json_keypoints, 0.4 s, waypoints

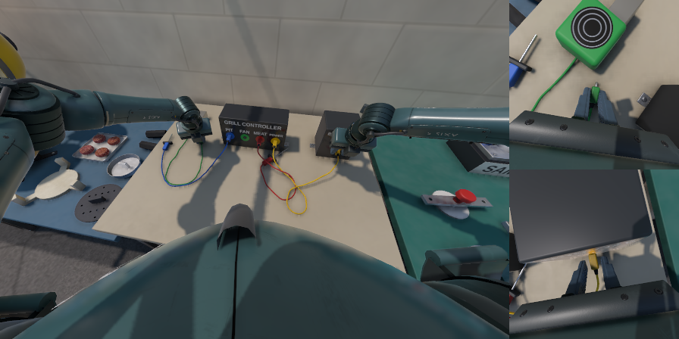R 497 -328 62, 41 -10 -91, -25 -97 0, 26. L 644 177 16, 41 8 -91, 19 -98 0, 15. Base. Head -4 52. Camera 104 -5 487, 62 -5 -79, -7 -100 0
{"right": {"points": [447.9, -316.0, 170.9, 503.0, -305.8, 62.3, 491.6, -350.6, 62.1]}, "left": {"points": [594.9, 167.5, 125.0, 647.5, 159.8, 16.0, 640.6, 194.5, 15.9]}, "base": [0.0, 0.0, 0.000], "head": [-0.074, 0.904]}

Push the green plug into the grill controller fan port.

{"right": {"points": [440.6, -313.6, 178.6, 496.6, -302.5, 70.2, 484.3, -350.6, 70.3]}, "left": {"points": [591.0, 166.8, 135.1, 642.1, 166.6, 26.1, 638.2, 186.2, 26.0]}, "base": [0.5, -0.2, 0.000]}
